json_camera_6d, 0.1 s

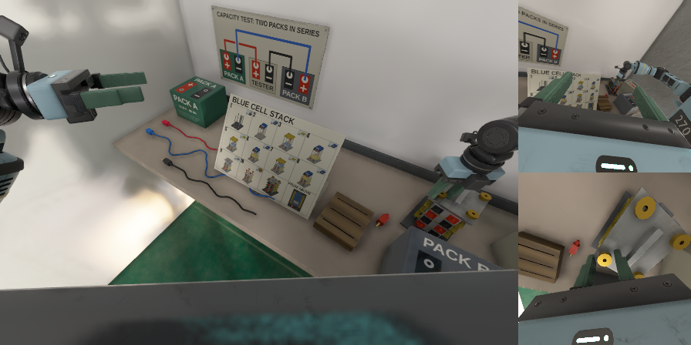R 502 58 594, 0 65 76, 100 6 -5, 34. L -208 -148 366, 93 -22 28, 36 53 -77, 110. Base. Camera 634, 0 -66 -75
{"right": {"position": [0.502, 0.058, 0.594], "rotation": [0.078, -0.759, 0.646, 0.997, 0.060, -0.050], "gripper": 0.034}, "left": {"position": [-0.208, -0.148, 0.366], "rotation": [-0.020, -0.816, -0.578, 0.360, 0.533, -0.765], "gripper": 0.110}, "base": [0.000, 0.000, 0.000]}

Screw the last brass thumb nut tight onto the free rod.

{"right": {"position": [0.502, 0.059, 0.594], "rotation": [0.079, -0.759, 0.647, 0.997, 0.060, -0.051], "gripper": 0.021}, "left": {"position": [-0.208, -0.148, 0.366], "rotation": [-0.020, -0.816, -0.578, 0.360, 0.533, -0.765], "gripper": 0.110}, "base": [0.000, 0.000, 0.000]}
